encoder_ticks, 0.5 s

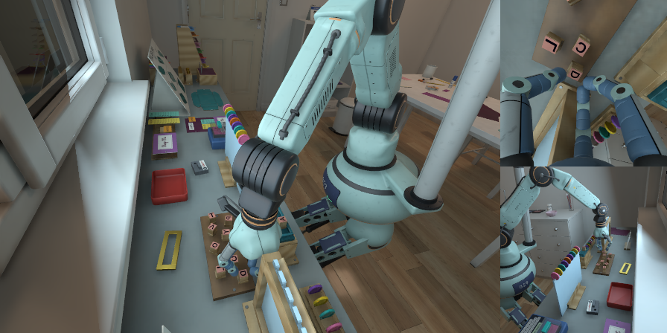R joints -45 32 93 -11 48 -141, 363 377 60, 0 0 -100, -98 -21 0, 18, tips 0 -34 147, 7 4 147, -8 4 147. Torso joints 149. Camera 423 643 515, -11 -80 -59, -99 8 8
1541,2409,3103,1927,2591,447,18,0,-34,147,7,4,147,-8,4,147,149

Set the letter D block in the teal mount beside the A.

1545,2431,3109,1923,2562,450,16,0,-33,147,6,4,146,-7,4,146,149
